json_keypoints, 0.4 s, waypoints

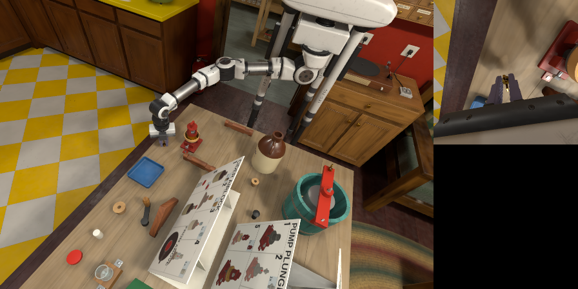R 664 -504 803, 0 0 -100, -55 84 0, 14. Base. Camera 1208 -118 1613, -62 -14 -77, -35 93 11
{"arm": {"points": [664.4, -503.8, 922.9, 673.4, -517.9, 802.9, 654.9, -489.8, 803.0]}, "base": [0.0, 0.0, 0.000]}

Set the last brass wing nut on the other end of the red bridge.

{"arm": {"points": [683.4, -427.7, 1048.1, 688.7, -436.0, 928.1, 677.6, -419.1, 928.2]}, "base": [-0.2, 0.1, 0.000]}
